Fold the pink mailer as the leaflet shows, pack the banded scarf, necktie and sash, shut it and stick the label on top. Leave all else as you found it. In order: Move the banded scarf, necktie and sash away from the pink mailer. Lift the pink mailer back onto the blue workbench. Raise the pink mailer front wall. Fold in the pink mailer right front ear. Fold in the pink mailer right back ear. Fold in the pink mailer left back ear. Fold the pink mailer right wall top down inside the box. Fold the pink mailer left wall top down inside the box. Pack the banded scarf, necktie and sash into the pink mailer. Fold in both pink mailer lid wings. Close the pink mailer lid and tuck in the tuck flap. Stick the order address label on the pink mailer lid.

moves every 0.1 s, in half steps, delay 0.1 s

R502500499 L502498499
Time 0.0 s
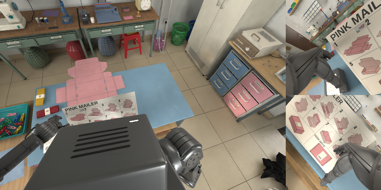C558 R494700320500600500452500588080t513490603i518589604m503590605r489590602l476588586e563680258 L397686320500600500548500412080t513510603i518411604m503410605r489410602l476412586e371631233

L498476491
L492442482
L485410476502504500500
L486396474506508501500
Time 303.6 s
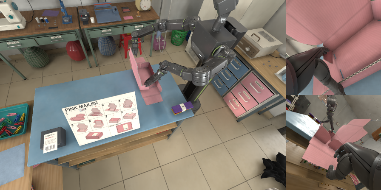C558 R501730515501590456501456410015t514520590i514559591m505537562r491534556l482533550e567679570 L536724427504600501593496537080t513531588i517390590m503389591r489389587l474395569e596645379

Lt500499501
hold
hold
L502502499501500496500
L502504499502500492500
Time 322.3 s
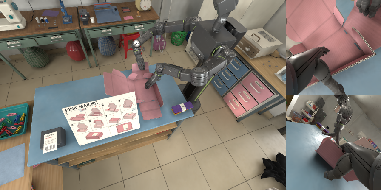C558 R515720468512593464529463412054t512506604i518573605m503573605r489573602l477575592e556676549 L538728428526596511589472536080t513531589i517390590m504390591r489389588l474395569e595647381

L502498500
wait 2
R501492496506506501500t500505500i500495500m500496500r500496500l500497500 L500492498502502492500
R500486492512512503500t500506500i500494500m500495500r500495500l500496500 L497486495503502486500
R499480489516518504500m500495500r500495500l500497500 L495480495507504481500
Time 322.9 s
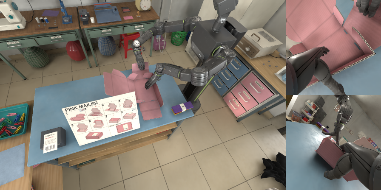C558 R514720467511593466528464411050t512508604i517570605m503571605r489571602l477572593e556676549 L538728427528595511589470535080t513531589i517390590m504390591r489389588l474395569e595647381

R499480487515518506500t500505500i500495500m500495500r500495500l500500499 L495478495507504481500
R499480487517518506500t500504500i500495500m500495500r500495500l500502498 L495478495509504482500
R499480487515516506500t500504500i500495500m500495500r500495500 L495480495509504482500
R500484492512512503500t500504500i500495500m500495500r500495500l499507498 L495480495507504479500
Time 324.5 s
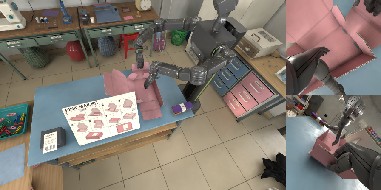C558 R513716465504597478515478404005t513528605i517546605m503545606r489544603l476576591e554669551 L536721426549586517581449528080t513531589i517390590m504390591r489389588l474395569e593647383

Rt500504500i500495500
Rt500503499i500498499m500498499r500496499l501499500
Rt501512495i500495497m500497497r500495499l501498500
Rt502519492i499492496m501494497r501496498
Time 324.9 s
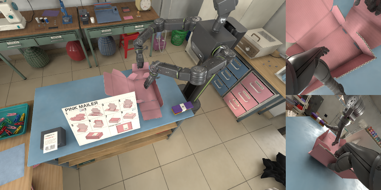C558 R513716465504597478515478404001t513529605i517542605m503543606r489542603l477575592e554669551 L536721426549586517581449528080t513531589i517390590m504390591r489389588l474395569e593647383

Rt502521491i499491496m501494497r501496498l500498500
Rr501495498l500498501
Rr501497499
Rm500494497r501496498
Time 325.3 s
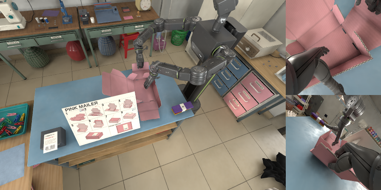C558 R513716465504597478515477404000t513531604i517542605m504542605r489541603l477573592e554669551 L536721426549586517581449528080t513531589i517390590m504390591r489389588l474395569e593647383

Rl500501500
hold
R503498503 L501498502
R501498519500498500500 L503500511500500498500
R499498539500496500500 L505502520500498498500
R497498553500494500500 L508502527500496498500e490500514
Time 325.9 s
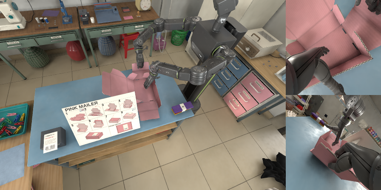C558 R513716465504597478516477404000t513531604i517542605m504542605r489541602l477574592e555669552 L536721426549586517581448528080t513531589i517390590m504390591r489389588l474395569e593647383

R496498559500494500500 L509502529e487496517
R496498557500492500500 L509502529500496498500
R496500557500492500500 L510504527500496498500
R496500557500492500500e507496520 L508502527
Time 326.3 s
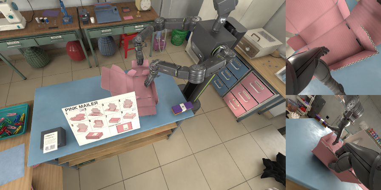C558 R512715476504597478520477405000t513531604i517542605m504541605r489540602l477574592e557669558 L538722432550585518579447530080t513531589i517390590m504390591r489389588l474395569e591646386

R496500557500494500500 L508502527500496498500
R496498557502494500500 L507502529502496499500
R496498557502494500500 L507502529502496499500
R496498557502492500500 L509502529500496498500
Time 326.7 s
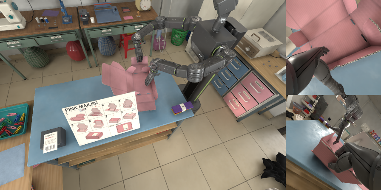C558 R511716486505597478524477406000t513531604i517542605m504541605r489539602l477574592e559668563 L539723437550584520578446532080t513531589i517390590m504390591r489389588l474395569e590647388

R497498553500492498500 L508502527500496498500
R499498537 L506502518
R501498519t501519492i500490495r500499500
L504500501
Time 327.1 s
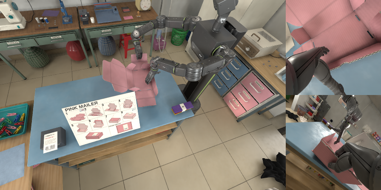C558 R511716494506597478527477407000t514531604i517542605m504541605r489539601l477573592e560668565 L539723441550584521577445533080t513531589i517390590m504390591r489389588l474395569e589647390

hold
hold
hold
L502498499
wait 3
L520502495500512498500
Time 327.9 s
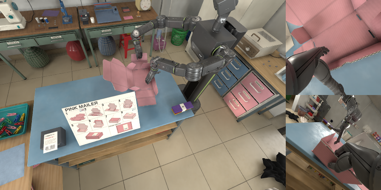C558 R511716495507597478527477407000t514531604i519542605m504541605r489539602l477573592e560668565 L540723441550584521577445533080t513531589i517390590m504390591r489389588l474395569e589647390

L539506493501526496500
Rt499519492r501498499l500501500 L554508491501538496500
L556508491501538496500
L550506498501524496500
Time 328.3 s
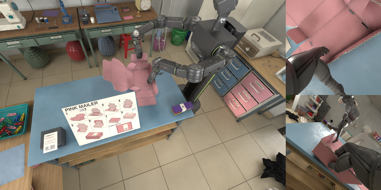C558 R511716495507597478528477407000t514531604i519542605m504541605r490539602l476574592e560668565 L546724440554583514580444521080t513531589i517390590m504390591r489389588l474395569e590647387

L544502507501506496500e506494491
L539500516500492498500
L536498521502486500500
L535500523502484500500
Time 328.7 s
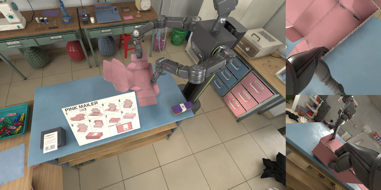C558 R511716495507597478528477407000t514531604i519542605m504541605r490539602l476574592e560668565 L553725441556582512580443518080t513531589i517390590m504389591r489389588l474395569e592646385

L532498522500484500500m499500500
L523498514
L507498506
L472502495
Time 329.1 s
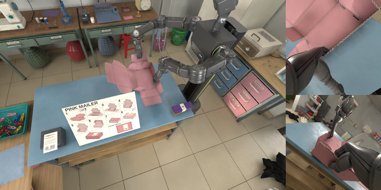C558 R511716495507597478528477407000t513531604i519542604m504541605r490540602l476574592e560668565 L557725444555582516579443524080t513531589i517390590m503389591r489389588l474395569e592646384

L437502486
L414504481500500502500
R502500499 L412504480e476514537
L438502484499500504500e483508529
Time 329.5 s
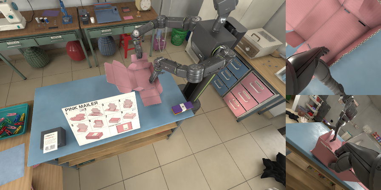C558 R511716495507597478528477407000t513531604i519542604m504541605r490540602l476574592e560668565 L545725442555582516578443524080t513531589i517390590m503389591r489389588l474395569e589648389

L469500492e490508516
Le497506505
L500498498
hold
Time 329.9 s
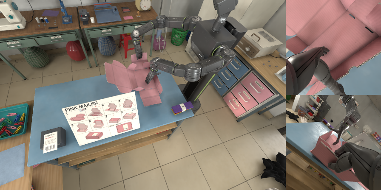C558 R511716495507597478528477407000t513531604i519542604m504541605r490540602l476574592e560668565 L541726441554583516579444524080t513531589i517390590m503389591r489389588l474395569e588649391

hold
L502500499
L502504499
L502510499
L502512499
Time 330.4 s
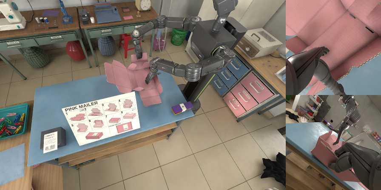C558 R511716495507597478528477407000t513531604i519542604m504541605r490540602l476574592e560669565 L541726441554583516579444524080t513531589i517390590m503389591r489389588l474395569e588649391

L504512499
Rt501520491i498491496m500495497r501496498 L504510499
L504512499
L504514499m500499500
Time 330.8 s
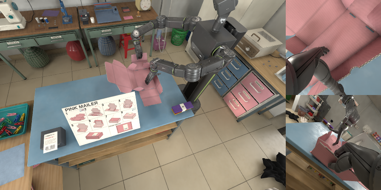C558 R511716494507597478528477407000t513531604i518542604m504542605r490540602l476574592e560669565 L540727441553584515580445524080t513531589i517390590m503390590r489389588l474395569e588650391

L504514499
hold
L506512500m500497501
Lm500496501
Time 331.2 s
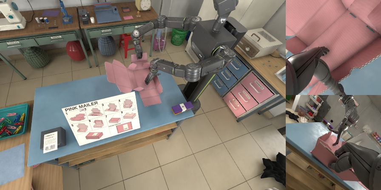C558 R511716494507597478528477407000t513531604i518542605m503542605r490540602l476574592e560669565 L540728441551584515581446525080t513531589i517390590m503392590r489389588l474395569e588650391

Li501499500
Lm501495501
Rt501515494i499493497m500496498 Li501499499
Rt500505498i500498499m500499499r500499499 L506514500m501494500
Rt500499500i500501500m500501500r500501500 L506518500m501493500
Rt500499500i500501500m500501500r500502500l500501500
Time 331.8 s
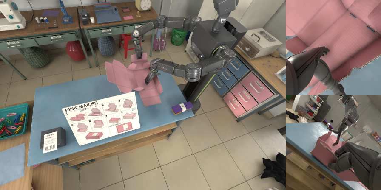C558 R511716495507597478528477407000t513531604i518542605m503542605r490541602l476574592e560669565 L540728441551585515581447525080t513531589i518390589m503392591r489389588l474395569e588650391

Rt500499500i500502500m500502500r500502500l500502499 Li499500500m501492499
Rt500498500i500502500m500503500r500503500l500503499 L506518500504500491500m501491499
Rt500494500i500508500m500507500r500504499l501503499
Rt500489500i500513500m500512499r499514500l500508497 Lm501490498
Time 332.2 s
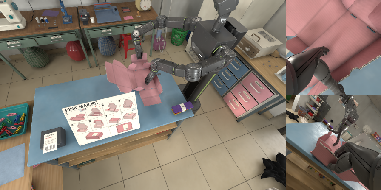C558 R511716495507597478528477407003t513528604i518545605m503544605r490543602l476575592e560669565 L540728441550585515582448525080t513531589i518389589m503392591r489389588l474395569e588650391

Rt500485500i500518500m500516500r500522501l499510495 Lm501489497
Rt500485500i500516500m500518500r499516501l500508496
Rt500492501i500511501r500508500 Lm501488497
Rt500497500r500506499l500504498 Lm502487496
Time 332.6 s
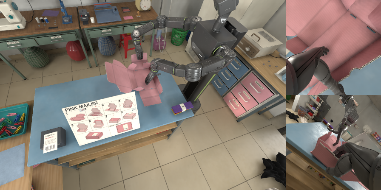C558 R511716495507597478528477407039t513512604i518564605m503564605r489563603l476584588e560669564 L540728441549586515582448526080t513531589i517389589m503392592r489389588l474395569e588650391

hold
hold
Rl501500500 Lm502487495
Rl500498501
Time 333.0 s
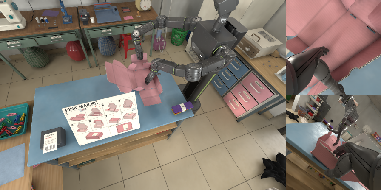C558 R511715495507597478528477407044t513511604i518568606m503568605r489568602l476587586e560669564 L540728441549586515582449526080t513531589i517389589m503392592r489389588l474395569e588650391

R499494498 Lm502486494
R499458498l500497502e499476506
R497422495501502502500l500497502e496462509
R490412483504508509500l501497502e496454509
R482432467508514516500l501496502 Lm502485493
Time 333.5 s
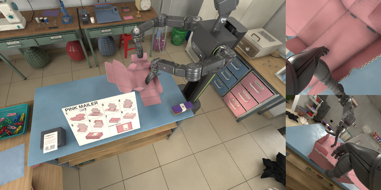C558 R511707494506598479527478406044t513511604i518568606m503568605r489568602l476583588e560666565 L540728441549586515582448526080t513531589i517389589m503392592r489389588l474395569e588650391

R472464454511520523500
R468490445514524528500l500496502 L505518497m503485493
R468504440513526530500l500496502
R466508438513526532500l500496502
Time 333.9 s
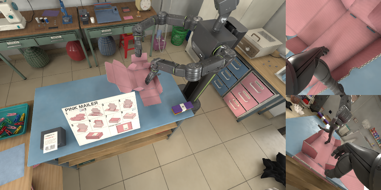C558 R506701487490599486518488402044t513511604i518568606m503568605r489568602l477579590e558660564 L540728441550586515582448526080t513531589i517389589m503391591r489389588l474395569e588650391

R466510440513526532500l500496501
R466514440513526532500l500499500
R470530447511524530500l499499500e483486463 Lm502485493
R474546454510518525500l500496500
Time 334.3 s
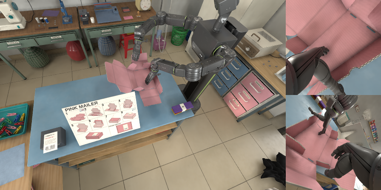C558 R500703478471596497504498400044t513511604i518568606m503568605r489568602l477573592e556658560 L540728441550586515582448526080t513531589i517389589m504391591r489389588l474395569e588650391

R485540469506512516500l499499499 Lm502485492
Rl500498499 Lm502484492
R497510495l499502499
R498504500500500502500l499503499
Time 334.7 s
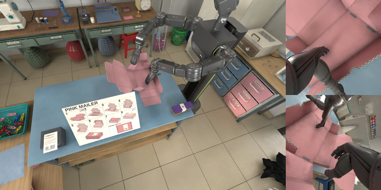C558 R497709473463593503497502400044t513511604i518568606m503568605r489568602l478567594e554657555 L540728441550586515582448526080t513531589i517389589m504391591r489389588l474395569e588650391

Rl499504498
hold
Rl499503499
Rt500498501i499503500m500496499r500499500l499503499
Rt500491501i498510500m501483491r500489497l500497498
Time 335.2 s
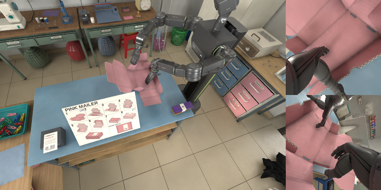C558 R497709473462593502497501400044t513511604i518568606m503568605r489568602l477567594e554658555 L540728441550586515582448526080t513531589i517389589m504391591r489389588l474395569e588650391

Rt500484500i496517499m501472475r501474483l503478492
Rt500482498i496517498m502476467r502468463l505466474 Lm501484492
Rt500487498i497511498m501487469r502479460l504473462
Rl501489468
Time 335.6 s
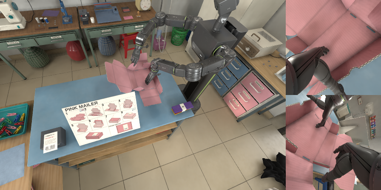C558 R497709473462593502497501400056t513494604i514586605m504539575r491536575l482537577e554658555 L540728441550586515582448526080t513531589i517389589m504391591r489389588l474395569e588650391

Rl500499482
Rm500499497r500500496
Rt500507501i499498501l501500497
Rt500509499i499496501
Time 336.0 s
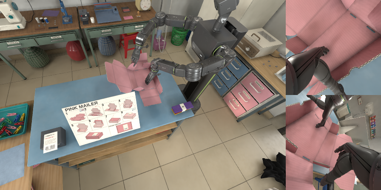C558 R497709473462593502497501400060t513490603i513589604m505537563r491534556l482532551e554658555 L540728441550586515582448526080t513531589i517389589m503391591r489389588l474395569e588650391

Rt500508498
Rt500506495i500495500
Rt500505495i500497499
Rt500505493 Lm501484491
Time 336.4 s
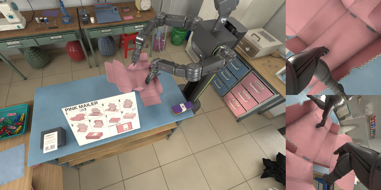C558 R497709473462593502497501400045t513501601i512580606m505536562r491534555l482532550e554658555 L540728441550586515582448526080t513531589i517389589m503391591r489389588l474395569e588650391

Rt500505493
Rt500505493i500497494
Rt500506495i500496494 Lm501484492
Ri500497494
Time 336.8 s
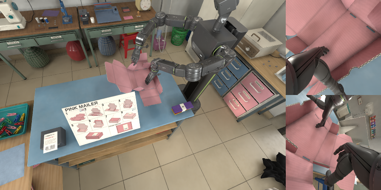C558 R497709473462593502497501400035t513509592i513576601m505536562r491534555l482532550e554658555 L540728441550585515582448526080t513531589i517389589m503391590r489389588l474395569e588650391

Rt500505499i500497494
Rt500505500i500496494
Rt500505500i500496494
Rt501504500i501496496 Lm501485493
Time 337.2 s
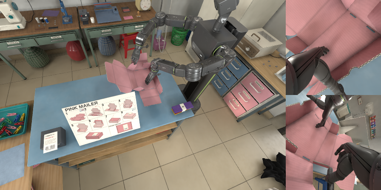C558 R497709473462593502497501400026t513515591i513571593m505536562r491534555l482532550e554658555 L540728441550585515582448526080t513531589i517389589m503391590r489389588l474395569e588650391

Ri501496498
Ri500495500
Ri500495500
Ri500495500
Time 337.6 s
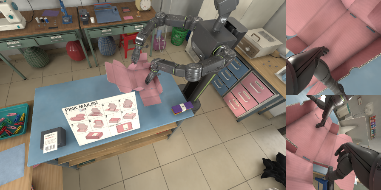C558 R497709473462593502497501400021t514517591i513565592m505536562r491534555l482532550e554658555 L540728441550585515582448525080t513531589i517389589m503391590r489389588l474395569e588650391

Ri501495500
Rt499496500i500495500
Ri500495500 Lm501485494
Ri501495500
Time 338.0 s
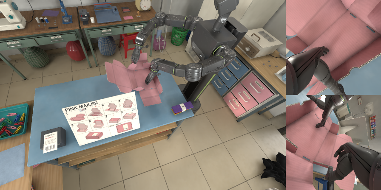C558 R497709473462593502497501400020t513515591i514560592m505536562r491534555l482532550e554658555 L540728441550585515582448525080t513531589i517389589m503391590r489389588l474395569e588650391

Ri501495500
Ri501495500
Ri500495500
Ri500495500
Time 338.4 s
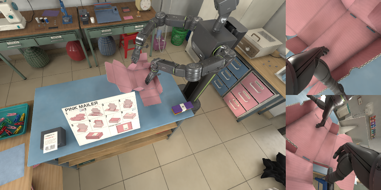C558 R497709473462593502497501400019t513513591i515553592m505536562r491534555l482532550e554658555 L540728441550586515582448526080t513531589i517389589m503391591r489389588l474395569e588650391

Ri500495500
Ri500495500
Ri500495500
Ri500495500 Lm501485493
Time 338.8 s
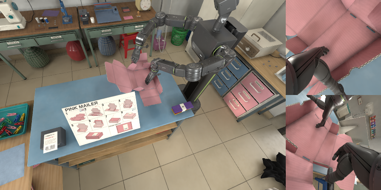C558 R497709473462593502497501400016t513513591i515547592m505536562r491534555l482532550e554658555 L540728441550586515582448526080t513531589i517389589m503391591r489389588l474395569e588650391

Ri501495499
Rt501507499i501495497r500500499
Rt500502500i500498500r501500500
Rt501505500i500499500r500500501 Lm501484492
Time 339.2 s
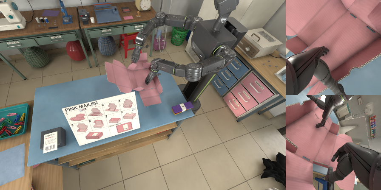C558 R497709473462593502497501400010t513516590i516542590m505536562r491534555l482532550e554658555 L540728441550586515582448526080t513531589i517389589m503391591r489389588l474395569e588650391

Rt501504500i500500501r500500501
Rt501505500
Rt501505500
Rt500505500
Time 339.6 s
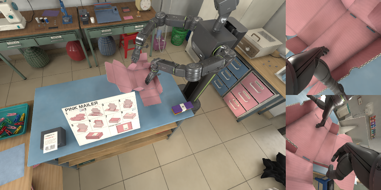C558 R497709473462593502497501400005t514521591i516543592m505536562r492534556l482532550e554658555 L540728441550586515582448526080t513531589i517389589m503391591r489389588l474395569e588650391

Rt500505500
Rt500505500
Rt500506500
Rt500506500
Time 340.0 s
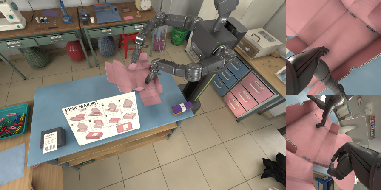C558 R497709473462593502497501400000t514528591i516543592m505536562r492534556l482532550e554658555 L540728441550586515582448526080t513531589i517389589m503391591r489389588l474395569e588650391

Rt500506500
Rt500505500
Rt500505500
R492512498t501503498i501497498m500500499r500500498l500501499
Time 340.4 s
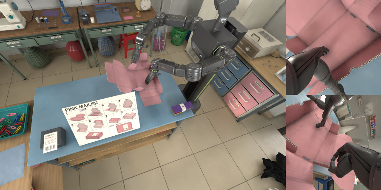C558 R497709473462593502497501400000t514533591i516543592m505536562r492534556l482532550e554658555 L540728441550586515582448526080t513531589i517389589m503391591r489389588l474395569e588650391

R486524499m500500498l500500498
R482532498m500500497r500500497
R482534498l500500498
R482534498m500500498r500500498
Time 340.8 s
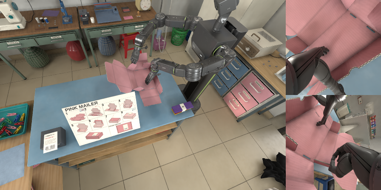C558 R495712473463593502497501400000t515534590i517543591m505536560r492534553l482532548e554659554 L540728441550586515582448525080t513531589i517389589m503391591r489389588l474395569e588650391

R482534498m500501498r500501498 Lm502484492
R482534498500498498500l500501499
R482534498
hold
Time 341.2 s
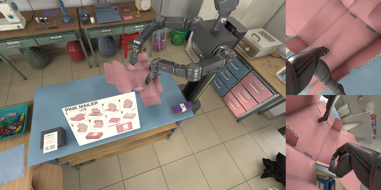C558 R492718473463593502498501400000t515534590i517542591m505537557r492534551l482533547e553663551 L540728441550586515582448526080t513531589i517389589m503391591r489389588l474395569e588650391

R492512498t500502499
hold
R498502500
Lm501484492
Ri500498499
hold
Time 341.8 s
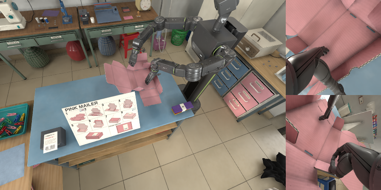C558 R491720473463593502498501400000t514533590i517542591m505537557r492535551l482534546e553664549 L540728441550586515582448526080t513531589i517389589m504391591r489389588l474395569e588650391

hold
hold
hold
Rt500501499
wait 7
Lm501484491
hold
hold
Lm501484492
R499502498
R497504497
R495504497
hold
